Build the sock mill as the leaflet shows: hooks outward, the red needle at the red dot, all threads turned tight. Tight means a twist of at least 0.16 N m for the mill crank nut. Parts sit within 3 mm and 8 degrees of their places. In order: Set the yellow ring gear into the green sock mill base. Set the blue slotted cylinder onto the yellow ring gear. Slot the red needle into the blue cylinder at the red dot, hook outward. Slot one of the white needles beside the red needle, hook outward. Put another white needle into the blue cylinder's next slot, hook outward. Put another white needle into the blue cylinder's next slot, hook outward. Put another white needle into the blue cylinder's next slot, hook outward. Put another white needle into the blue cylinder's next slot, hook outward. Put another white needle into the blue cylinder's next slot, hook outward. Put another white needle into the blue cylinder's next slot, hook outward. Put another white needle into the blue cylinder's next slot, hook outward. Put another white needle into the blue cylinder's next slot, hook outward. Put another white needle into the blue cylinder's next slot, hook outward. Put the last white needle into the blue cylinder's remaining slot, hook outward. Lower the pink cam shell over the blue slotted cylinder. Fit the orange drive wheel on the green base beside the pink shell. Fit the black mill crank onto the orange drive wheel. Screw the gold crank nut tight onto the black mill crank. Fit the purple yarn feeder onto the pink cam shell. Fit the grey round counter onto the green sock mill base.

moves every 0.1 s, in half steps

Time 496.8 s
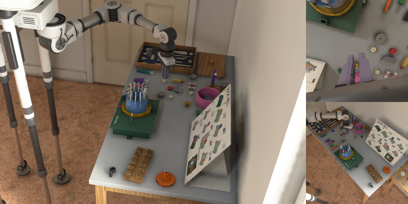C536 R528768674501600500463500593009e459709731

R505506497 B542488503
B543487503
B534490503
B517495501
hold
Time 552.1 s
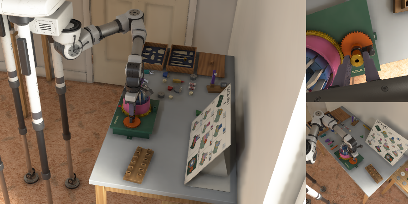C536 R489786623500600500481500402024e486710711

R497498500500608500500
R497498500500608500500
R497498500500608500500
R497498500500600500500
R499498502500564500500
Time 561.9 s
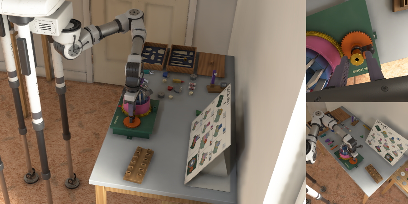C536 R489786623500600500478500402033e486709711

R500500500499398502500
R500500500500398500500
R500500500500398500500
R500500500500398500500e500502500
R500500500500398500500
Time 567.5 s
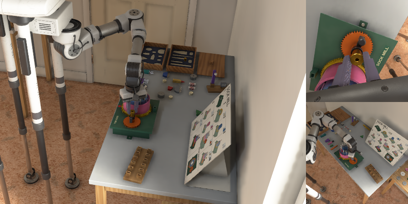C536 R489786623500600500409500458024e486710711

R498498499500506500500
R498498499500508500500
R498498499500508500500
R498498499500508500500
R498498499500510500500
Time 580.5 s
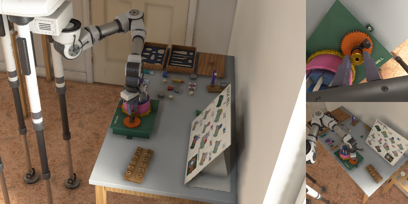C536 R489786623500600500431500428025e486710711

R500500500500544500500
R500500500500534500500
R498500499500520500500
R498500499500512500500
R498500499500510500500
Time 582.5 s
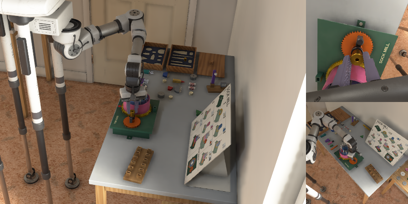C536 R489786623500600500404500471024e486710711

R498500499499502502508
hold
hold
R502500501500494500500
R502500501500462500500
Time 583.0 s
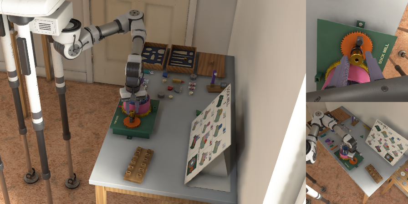C536 R489786622500600500406500467032e486711711

R500500500500426500500
R499500502500410500500
R500500500500406500500
R500500500500406500500
R500500500500414500500
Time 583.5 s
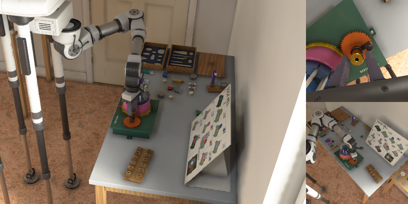C536 R489786623500600500461500408032e486709711

R500500500500446500500
R500500500499480502500
hold
R500500500500500500467
hold
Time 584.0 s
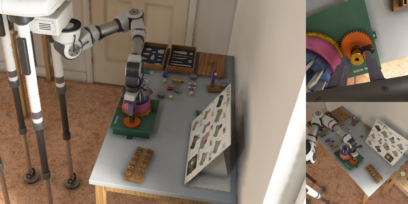C536 R489786623500600500477500403032e486709711

hold
hold
hold
hold
R500500500500502500500
R500500500500512500500
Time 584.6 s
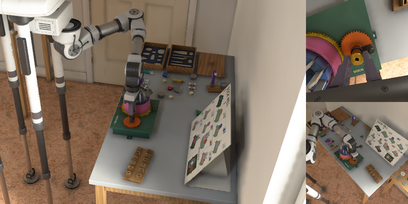C536 R489786623500600500476500403024e486709711

R500500500500526500500
R500500500500548500500e500506500
R500500500500564500500
R500500500500564500500
R500500500500556500500
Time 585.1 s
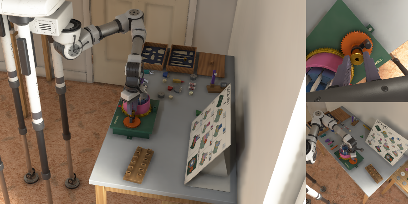C536 R489786623500600500434500425025e486710711

R500500500500548500500
R500500500500540500500
R500500500500534500500
R498500499500530500500
R498500499500526500500
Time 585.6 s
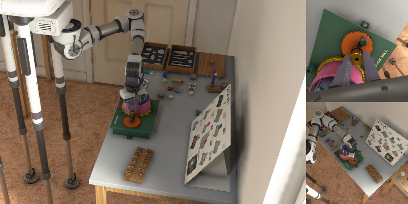C536 R489786623500600500413500451024e486710711

R498500499500524500500
R498500499500522500500
R498500499500520500500
R498500499500520500500
R498500499499518502500
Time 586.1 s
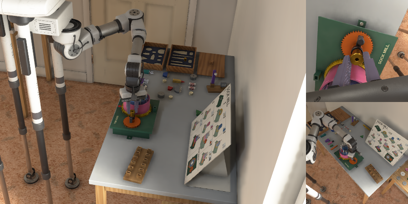C536 R489786623500600500406500467025e486710711

R498500499499512502500
hold
hold
R498500499500500500510
R498500499500500500508
hold
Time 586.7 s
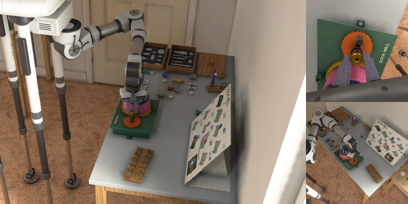C536 R489786623500600500404500471031e486710711

hold
R500500500500494500500
R502500501500460500500
R502500501500422500500e500506500
R500500500500402500500
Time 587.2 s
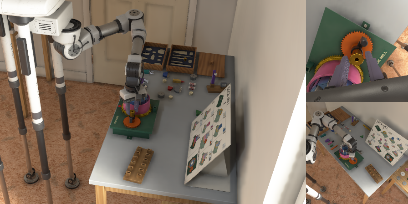C536 R489786623500600500422500437032e486710711

R500500500500406500500
R500500500500442500500
R500500500500480500500
hold
R500500500500500500467
hold
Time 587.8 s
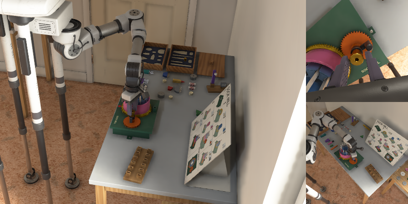C536 R489786623500600500449500414032e486710711

hold
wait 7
R498502499
hold
hold
R498502499500504500500
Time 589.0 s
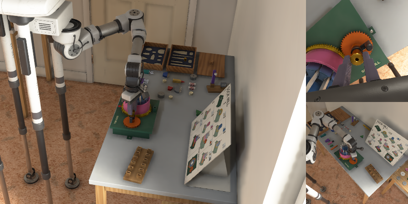C536 R489786623500600500449500414024e486710711

R498502499500508500500
R498502499500510500500
R500502500499510502500
R500502500499510502500
R500502497500510500500
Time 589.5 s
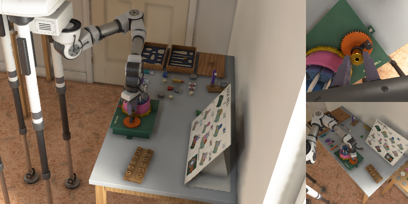C536 R489786623500600500443500418024e486710711

hold
hold
R500500500500500500500
hold
hold
hold
R500500500500500500510
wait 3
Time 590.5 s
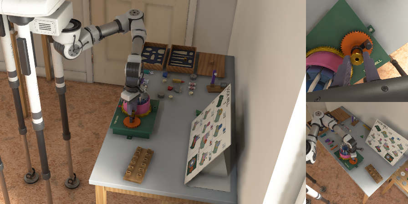C536 R489786623500600500442500419024e486710711

hold
hold
hold
R500490500500502500500
R501476498
R518464500
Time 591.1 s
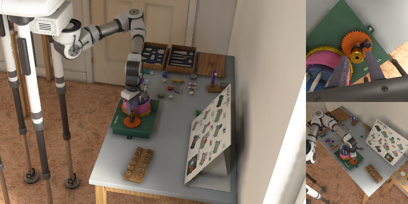C536 R489783623500600500441500419034e486709711

R540462503
R570474505
R593490506
R598506505
R590514506
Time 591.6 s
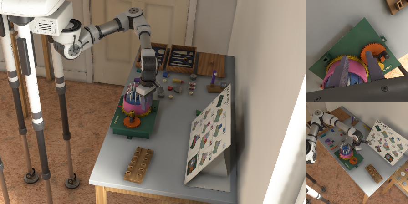C536 R508778624500600500441500419034e486708710

R564518505
R537522503
R517516502
R506506500
hold
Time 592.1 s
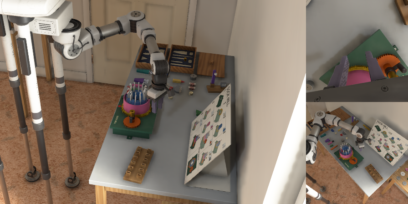C536 R518782625500600500441500419034e488711708

hold
hold
B500502500
B501505500
B502509500
B504514500
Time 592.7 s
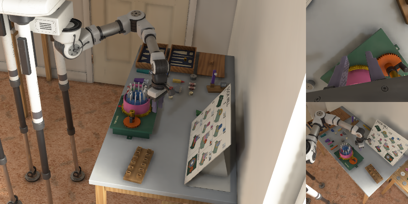C536 R518782626500600500441501419034e488711710

B504518500
B505522500
B506526500
B507529500
B507532501
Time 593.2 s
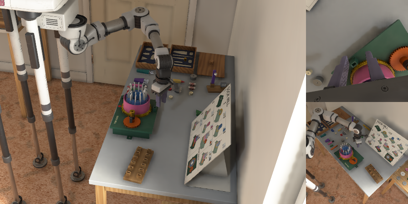C536 R523782638500600500441500419034e493711722

B508535501
B509538500
B509540500
B509541500
B510542500
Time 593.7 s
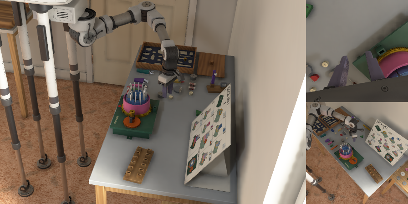C536 R531782658500600500441500419034e501711742

B510543500
B510544500
B510544500
B510544501
B510543501
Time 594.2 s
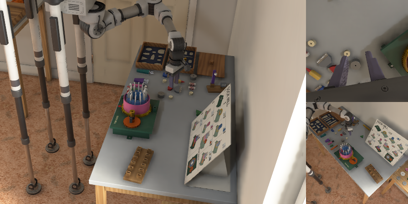C536 R540782681500600500441500419034e510711765

B510542500
B509540500
B509538500
B508535500
B507532500
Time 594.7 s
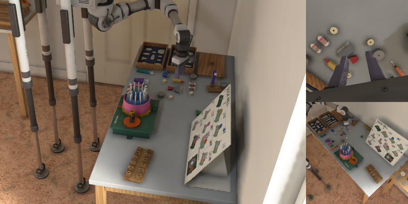C536 R548782700500600500441500419034e518711785

B507530500
B506526500
B505523500
B504519501
B504515500
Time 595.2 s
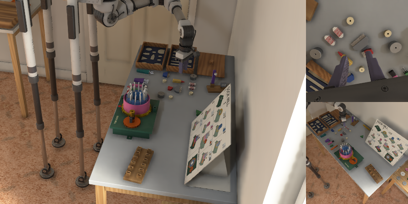C536 R553782714500600500441500419034e523711798

B503510500
B501506500
hold
hold
hold
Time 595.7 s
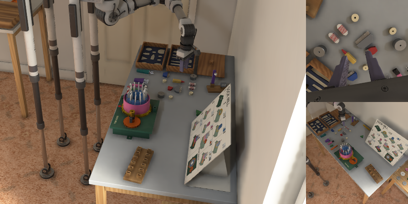C536 R554782718500600500441500419034e524711801

hold
hold
R510498501500484500500
R524496502500466500500
R539496504500444500500
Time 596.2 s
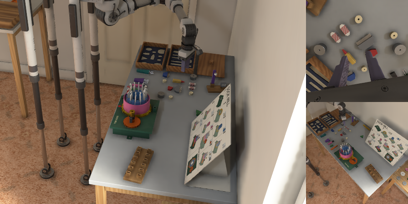C536 R557782718500600500452500412034e524710800

R549494505500426500500
R557492504500416500500
R560492507498412499497
R560492507498410499500
R561490505500408500500
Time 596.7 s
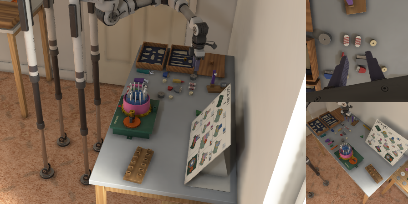C536 R572780720500600500527500404031e527709796

R561490505500408500500
R561492505500410500500
R562492508498410499500
R560492507498410499500
R560494507500410500500
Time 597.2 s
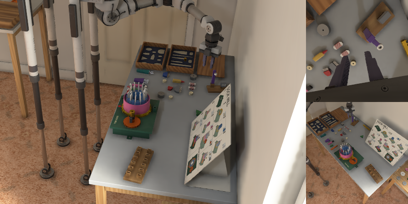C536 R589778722500600500590500457031e530708789

R557500504500416500500
R544510504501436498500
R529516503501456498500
R514510502500478500500
R504504501
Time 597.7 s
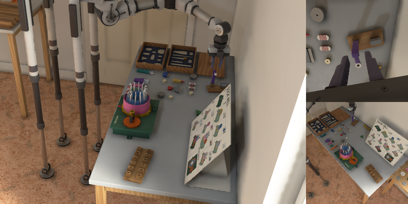C536 R599780722499600500600501508031e533709782

hold
hold
R497508500500500497500e500496506
R494518500e500496506
R493528502500498500500e500510506
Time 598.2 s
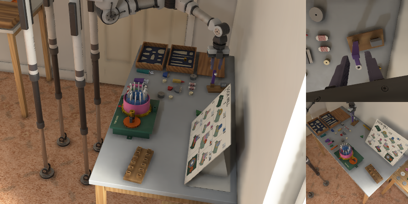C536 R598781723501600500600499508031e533709783

R494536500e502518501
R498536499
R498534499
R500528500
R500520500
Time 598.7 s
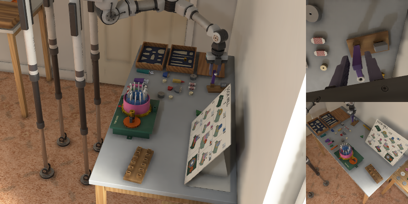C536 R597790723500600500600500509031e533713783

hold
R500502500
R500500500500500500469
hold
hold
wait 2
